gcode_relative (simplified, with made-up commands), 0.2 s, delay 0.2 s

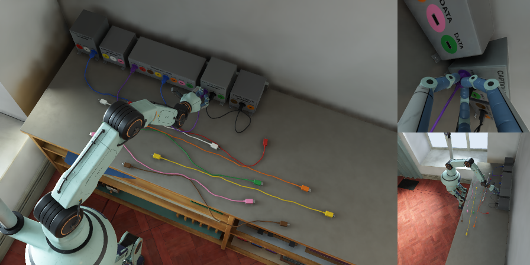R 716 -224 877, 85 -16 -51, 20 -79 58, 10, tips 0 -16 146, 3 1 140, -16 12 147. Base. Camera -202 -556 2512, 41 15 -90, 36 -93 0

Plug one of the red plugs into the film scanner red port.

G91 G1 X-23.5 Y6.4 Z21.8 A0.0 B0.7 C3.5 S24.9
M100 (thumb) 0.0 -4.2 0.0
M100 (index) 8.6 5.6 2.9
M100 (middle) -3.5 1.1 -0.9
